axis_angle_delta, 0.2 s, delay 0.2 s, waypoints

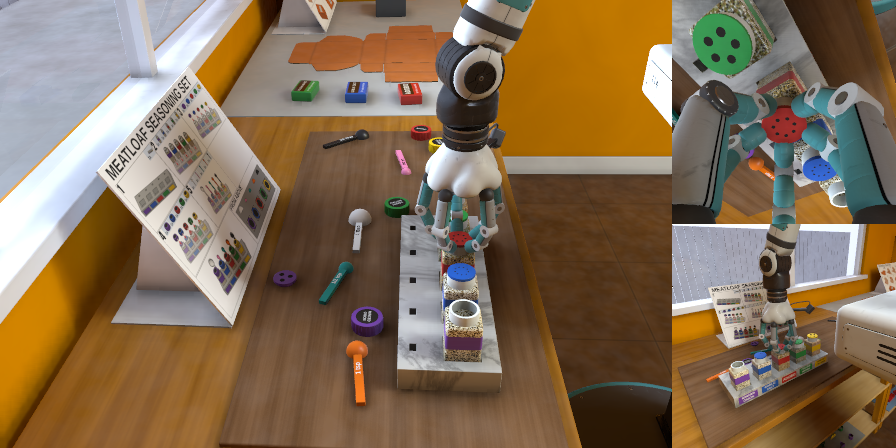R 454 111 127, 0 0 -100, -5 100 0, 31, tips 0 -23 145, 22 -7 145, 14 19 145, -14 19 145, -22 -7 145. Base. Camera 539 927 660, 10 -84 -53, -100 -9 -4

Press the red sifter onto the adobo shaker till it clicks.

position: 0.0 0.1 -0.5; rotation: 0.20 0.97 -0.13 0.2; gripper: 1.7; thumb: 0.0 0.0 0.1; index: -0.1 0.0 0.0; middle: 0.0 -0.1 0.0; ring: 0.0 -0.1 0.0; little: 0.1 0.0 0.0
base: 0.0 0.0 0.0
